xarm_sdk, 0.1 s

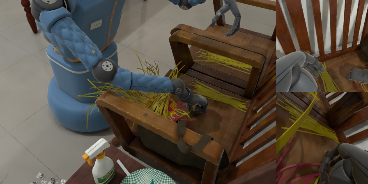R 756 28 0, 21 -7 -97, 57 82 7, 0, tips 17 42 106, 24 51 107, 6 45 63, -14 43 57. L 691 252 321, -20 -52 -83, -96 -6 26, 60, tips 17 -9 124, 27 -85 125, 6 -85 125, -16 -85 121. Camera 991 -699 859, -45 55 -71, 78 63 0
right.set_servo_cartesian([756.3, 27.8, -0.4, 176.1, 12.2, 144.5])
right.set_gripper_position(0)
right.move_thumb(16.7, 41.7, 105.9)
right.move_index(24.3, 50.8, 107.1)
right.move_middle(5.6, 45.4, 63.2)
right.move_ring(-13.6, 43.0, 56.8)
left.set_servo_cartesian([690.6, 252.0, 320.6, 162.4, -29.0, -77.6])
left.set_gripper_position(530)
left.move_thumb(16.9, -8.7, 123.6)
left.move_index(27.0, -85.0, 124.9)
left.move_middle(5.6, -85.2, 124.6)
left.move_ring(-16.0, -85.3, 121.1)

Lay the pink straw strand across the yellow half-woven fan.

right.set_servo_cartesian([753.3, 25.4, -4.4, 176.3, 12.2, 144.5])
right.set_gripper_position(5)
right.move_thumb(18.1, 45.8, 104.3)
right.move_index(23.8, 46.9, 105.5)
right.move_middle(5.6, 45.4, 63.1)
right.move_ring(-13.4, 43.1, 56.7)
left.set_servo_cartesian([690.6, 252.0, 320.5, 162.4, -29.0, -77.6])
left.set_gripper_position(529)
left.move_thumb(17.1, -8.8, 124.0)
left.move_index(27.0, -85.2, 124.9)
left.move_middle(5.6, -85.1, 124.7)
left.move_ring(-16.3, -85.6, 121.1)
